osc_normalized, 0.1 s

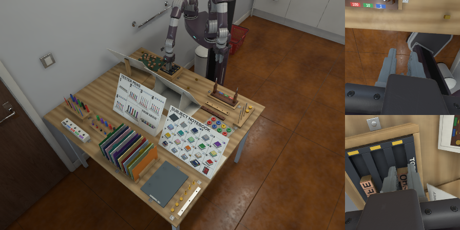R 429 154 92, 12 7 -99, 88 46 14, 19. L 138 431 269, -1 0 -100, 35 -94 -1, 23. Base. Camera 1013 1646 1420, -24 -59 -77, -91 41 -3

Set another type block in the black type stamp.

[0.008, 0.005, -0.003, -0.014, 0.055, 0.000, 0.72, 0.000, 0.000, 0.000, 0.000, 0.000, 0.000, 0.51, 0.000, 0.000, 0.000]
